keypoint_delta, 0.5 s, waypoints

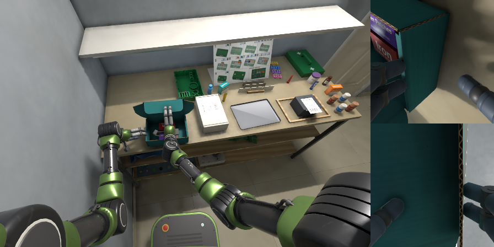R -91 744 554, -10 -24 96, 3 -97 -24, 61, tips 0 -39 146, 12 39 147, -12 39 147. L -251 846 466, 56 70 43, -75 65 -8, 54, tips 0 36 146, 12 -36 146, -12 -35 146. Base. Head -4 57. Camera 1708, 0 84 54, 100 0 0

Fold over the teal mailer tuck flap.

R519429452500545489493554523t500500500i500494499m500493499 L501502500501498500495505499t500500500i500507500m500500500 B500500500
